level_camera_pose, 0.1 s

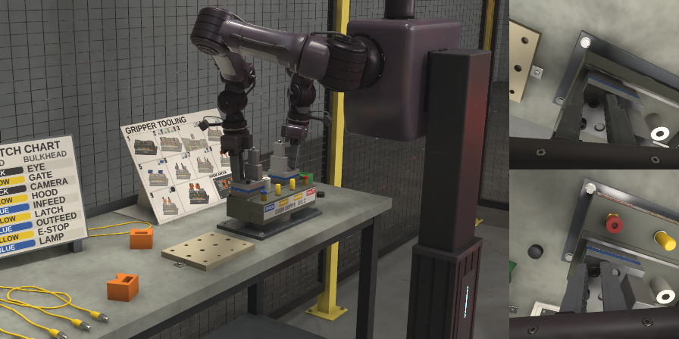R 122 516 2045, -8 100 2, -24 0 -97, 13. L -39 517 1901, 8 100 -3, 31 0 95, 22. Base. Camera 657, 0 25 97, 100 -1 0
R531629761492600502476500403013 L490629725508600497531500595022 B500500500

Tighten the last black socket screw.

R530629762492600499509500400027 L490629725508600500499500600023
